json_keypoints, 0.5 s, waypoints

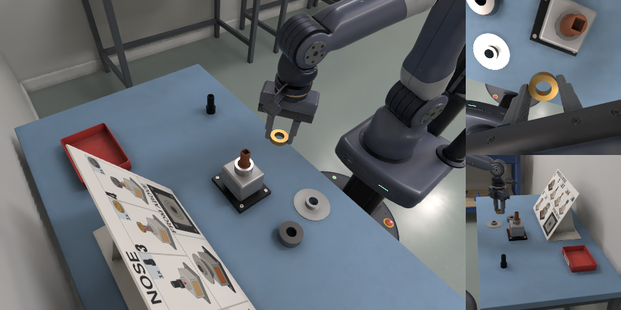R 453 -116 150, 0 0 -100, 57 -82 0, 40. Camera 837 156 612, -43 -48 -76, -78 62 6
{"arm": {"points": [453.1, -116.6, 270.2, 435.9, -91.8, 150.3, 470.2, -140.8, 150.1]}}

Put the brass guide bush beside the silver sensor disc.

{"arm": {"points": [413.2, -110.6, 168.7, 398.6, -90.4, 48.8, 426.6, -130.0, 48.6]}}
